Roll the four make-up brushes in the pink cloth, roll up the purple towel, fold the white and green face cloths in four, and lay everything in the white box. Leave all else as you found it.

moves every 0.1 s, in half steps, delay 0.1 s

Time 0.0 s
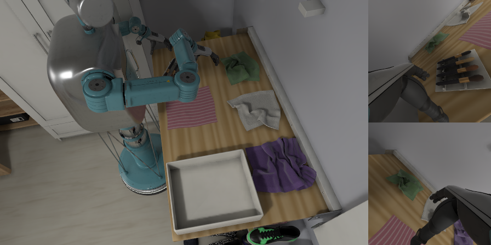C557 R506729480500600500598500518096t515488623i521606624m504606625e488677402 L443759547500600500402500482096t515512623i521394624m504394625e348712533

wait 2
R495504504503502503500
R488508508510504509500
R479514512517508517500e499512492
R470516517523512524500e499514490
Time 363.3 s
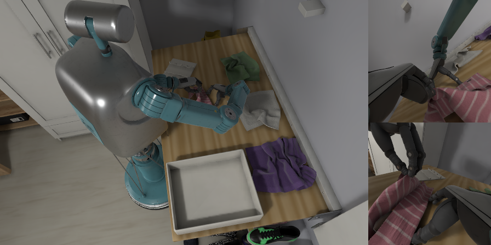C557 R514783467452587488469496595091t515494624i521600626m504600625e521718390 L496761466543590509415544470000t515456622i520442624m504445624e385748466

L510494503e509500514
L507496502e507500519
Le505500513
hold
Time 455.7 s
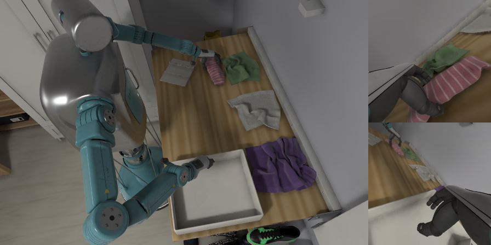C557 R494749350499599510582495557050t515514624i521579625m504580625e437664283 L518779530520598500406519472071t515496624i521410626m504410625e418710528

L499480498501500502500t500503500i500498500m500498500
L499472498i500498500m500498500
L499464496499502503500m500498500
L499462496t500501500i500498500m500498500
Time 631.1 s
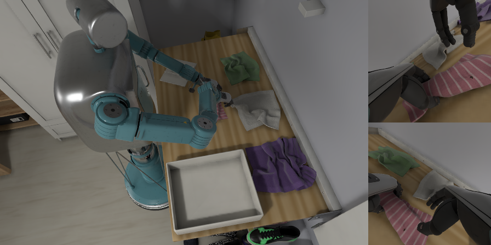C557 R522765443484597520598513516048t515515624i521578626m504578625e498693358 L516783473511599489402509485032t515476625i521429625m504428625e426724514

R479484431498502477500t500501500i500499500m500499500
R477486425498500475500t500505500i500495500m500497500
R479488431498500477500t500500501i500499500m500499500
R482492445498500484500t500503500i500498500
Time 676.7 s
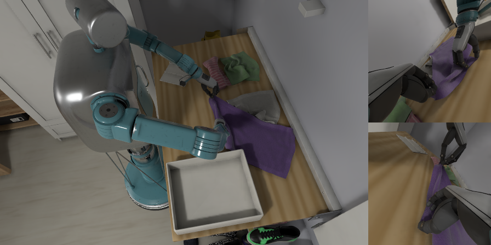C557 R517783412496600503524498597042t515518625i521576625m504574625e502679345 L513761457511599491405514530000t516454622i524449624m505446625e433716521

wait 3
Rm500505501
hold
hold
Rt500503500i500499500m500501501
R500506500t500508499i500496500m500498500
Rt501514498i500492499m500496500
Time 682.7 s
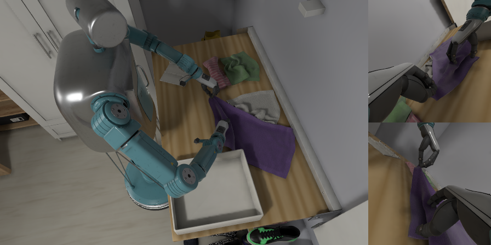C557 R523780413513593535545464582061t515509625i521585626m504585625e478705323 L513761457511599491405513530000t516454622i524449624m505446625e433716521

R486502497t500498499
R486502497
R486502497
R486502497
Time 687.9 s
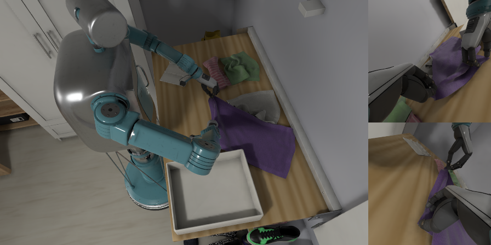C557 R509782410498600502523499597034t515523625i521572626m504572626e498683335 L513761457511599491405513530000t516454622i524449624m505446625e433716521

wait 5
R499504498502500499500
R499506498504500499500
R500508500
R500508500
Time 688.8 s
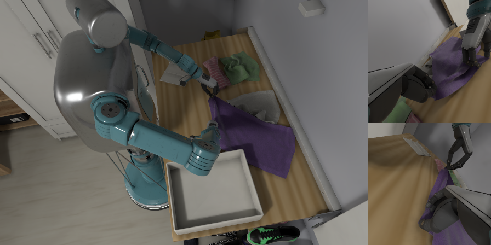C557 R509783410499600504523497597034t515523625i521572626m504572626e497685334 L513761457511599491405513530000t516454622i524449624m505446625e433716521

R500506500
R500506500
hold
Rm499500500
hold
Ri501499500
R499506498i501499499m500501500
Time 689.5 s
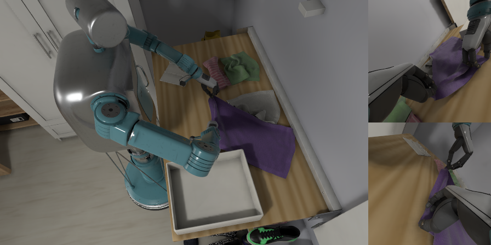C557 R509783410499600504523497597034t515522624i521571625m504571625e497685334 L513761457511599491405513530000t516454622i524449624m505446625e433716521

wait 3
Ri499501500
Rt499500500
hold
hold
R500506500t500501499i500501500
R501506502t500508499i500497500m500498500
Rt501516497i500492499m500495499
R499506504t502520495i500489497m500494498
R499506504t502516496i500490498m500494499
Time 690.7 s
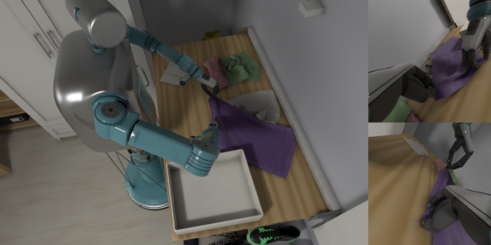C557 R509784410499600504523497597021t516532623i521567624m504568624e497686335 L513761457511599491405513530000t516454622i524449624m505446625e433716521

R501504502498500501500t501510497i500492498m500495499
R501504502m500496500
R500506500t500505499i500495499m500496500
R499508498t500503499
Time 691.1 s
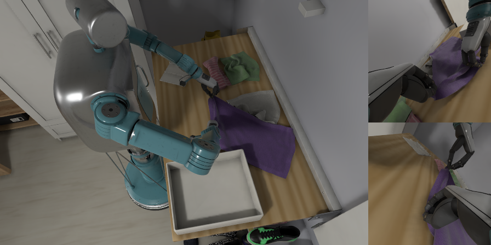C557 R510784411499600503522497597005t516542620i521560623m504563623e497686336 L513761457511599491405513530000t516454622i524449624m505446625e433716521

Rt500501500i500497500
Rt500499501i500499500m500499501
Rt500496502i500501501m500500501
Rt500496502i500502501
R499508496t500495502m500501501
Ri500503501
Rt500496501
Rt500496501
Rt500497501
R501508496500492500500t500503500i500498500m500499501
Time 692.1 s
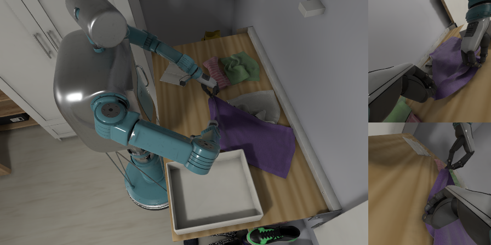C557 R510784412499600504522497597008t516537623i521560624m504561623e497686336 L513761457511599491405514530000t516454622i524449624m505446625e433716521

R502506495502484499500t501510497i500494498m500497500
R502504495504482499500t502517493i499488496m500494498
R504504494504482499500t502518492i499488496m500493498
hold
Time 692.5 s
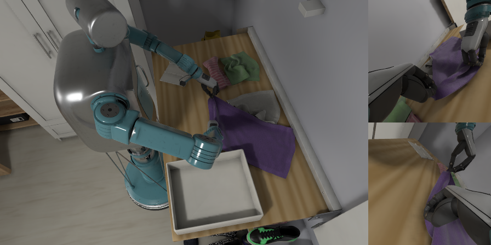C557 R510784411499600506511494599000t517546620i520555623m504558623e500682340 L513761457511599491405513530000t516454622i524449624m505446625e433716521

R501502497500496500500t501511495
Rt501512495i500491497m501494499
Rt501513494i500490496m501494498
hold
R499504498t501514494i499489496m500493498
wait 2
Rt502515493i500489495m501493497
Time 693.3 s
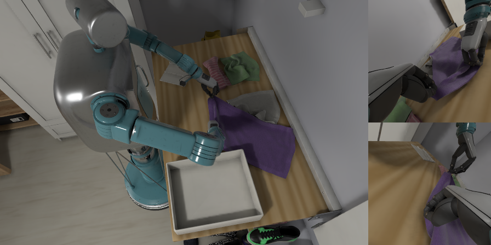C557 R510784411500600507509493599000t516546621i521554624m504557624e500681341 L513761457511599491405513530000t516454622i524449624m505446625e433716521

hold
Rt502516493
hold
R500496500
R501488497500502500500m500492497
R502478495501506502500
R506466492501510502500i498488495
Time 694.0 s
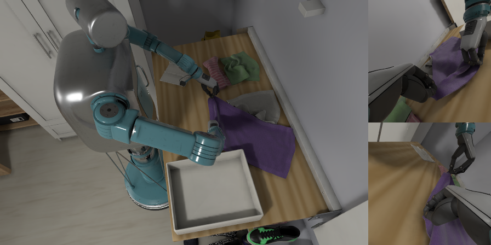C557 R511782411500600507510493599000t517546621i522554624m504557625e500680339 L513761457511599491405513530000t516454622i524449624m505446625e433716521

R507460491501514502500
R509458490503518501500
R511460490505522502500
R510462488505526502500
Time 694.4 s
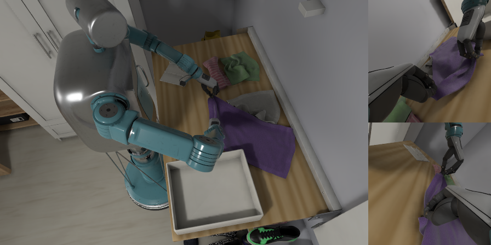C557 R513773409499600509523492597000t516546621i520555624m503556625e498677330 L513761457511599491405513530000t516454622i524449624m505446625e433716521

R512464485504528501500
R514464485506530500500
R514468485506530500500t502516492m501492496
R512478487506526500500
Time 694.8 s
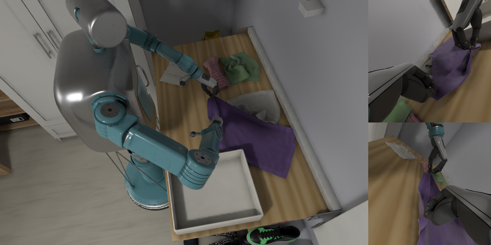C557 R515766406500599512541489591000t516546621i520554624m503556625e491681319 L513761457511599491405513530000t516454622i524449624m505446625e433716521

R507486491504516499500
R505494496502508499500
R502498499
hold
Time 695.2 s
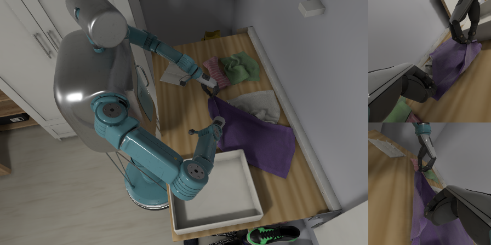C557 R517764405502599514550487586000t516546621i520554624m503556625e488684316 L513761457511599491405513530000t516454622i524449624m505446625e433716521

hold
hold
R504490501499502498500 L502490499502500499500
R513478500499504496500 L504480499504502499500
R521462499495506493500 L508468497503504497500
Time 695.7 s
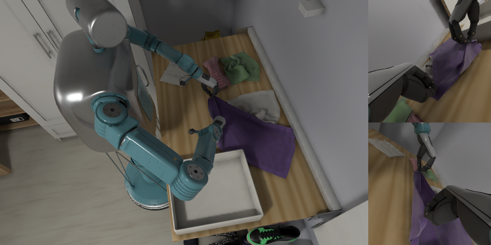C557 R518762405504599514551486585000t516546621i520554624m503556625e488683315 L513759457512599493406514530000t516454622i524449624m505446625e434716521

R525452498495510491500 L510460499505504496500
R527446499495510491500 L513454500505502496500
R525446499497510491500 L512452498507502495500
R525446499497510491500 L514450497506502494500
